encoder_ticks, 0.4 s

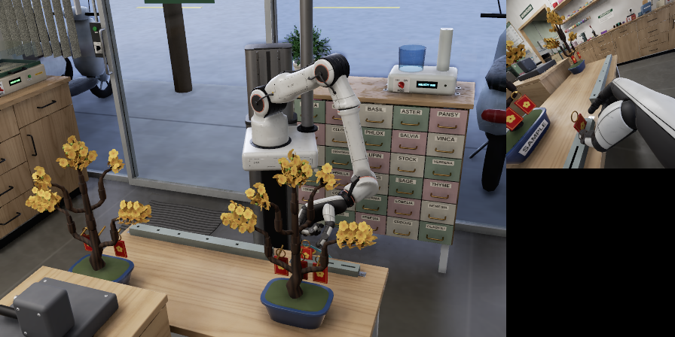R joints -45 56 107 137 -84 76, 564 134 67, 80 -28 -53, -33 -94 1, 27, tips 21 33 177, 22 100 178, 9 62 105, -14 57 94, -30 55 84. Torso joints 574. Base. Camera 2030 72 1033, -90 -7 -43, -5 100 -6
1533,2684,3269,3606,1092,2916,27,21,33,177,22,100,178,9,62,105,-14,57,94,-30,55,84,574,0,0,2048

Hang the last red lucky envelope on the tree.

1564,2718,3229,3577,1100,2904,27,21,33,177,21,100,178,9,62,106,-14,57,94,-30,56,84,574,0,0,2048
